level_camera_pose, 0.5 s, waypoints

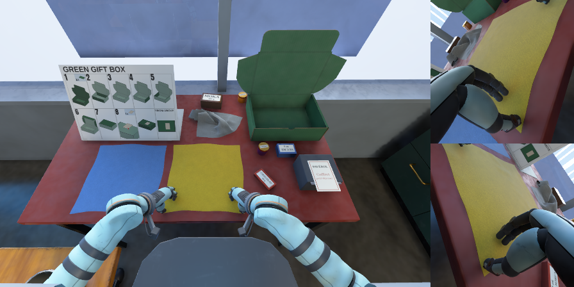R 75 649 213, 0 100 0, -50 0 86, 34, tips 13 16 104, 18 63 105, 3 62 105. L -159 648 214, 1 100 1, -49 1 -87, 34, tips 13 -16 104, 18 -63 105, 4 -63 105. Base. Head 0 52. Camera 1464, 0 81 58, 100 0 0
R519662303500600500450500586034t500500500i500500500m500500500 L460662303501600501451501413034t500500500i500500500m500500500 B500500500 E500500

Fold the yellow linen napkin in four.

R519663303500600500450500586034 L460663304501600501451501413034
